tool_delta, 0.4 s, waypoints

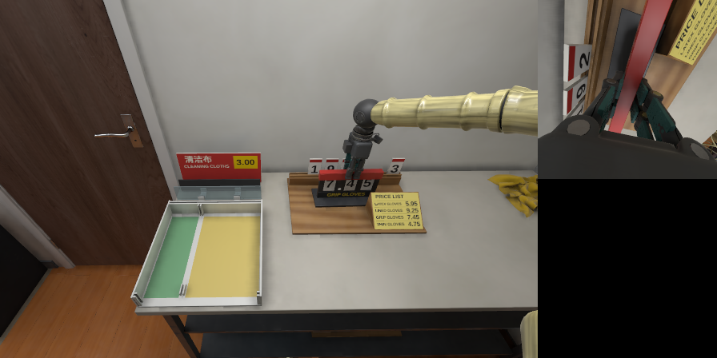R 301 591 723, 0 100 0, 3 0 -100, 21. Base. Camera 734, 0 65 76, 100 0 0

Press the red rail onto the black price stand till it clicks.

R501501499500500500513 B500500500
